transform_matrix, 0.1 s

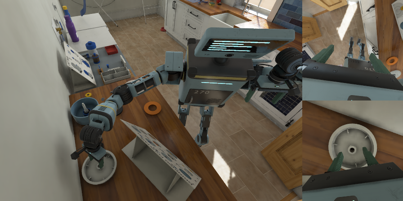R 566 -612 78, 19 -9 -98, -48 -88 -1, 60. L 319 147 345, 0 0 -100, 0 -100 0, 110. Base. Camera 845 -301 868, -67 -7 -73, -9 100 -1
right matrix: 0.857 -0.478 0.191 0.566 -0.470 -0.878 -0.092 -0.612 0.212 -0.011 -0.977 0.078; gripper: 0.060
left matrix: 1.000 0.001 0.001 0.319 0.001 -1.000 -0.002 0.147 0.001 0.002 -1.000 0.345; gripper: 0.110
base: 0.000 0.000 0.000

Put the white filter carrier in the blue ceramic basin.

right matrix: 0.857 -0.479 0.192 0.566 -0.470 -0.878 -0.091 -0.611 0.212 -0.012 -0.977 0.073
left matrix: 1.000 0.002 0.000 0.320 0.002 -1.000 -0.002 0.147 0.000 0.002 -1.000 0.345
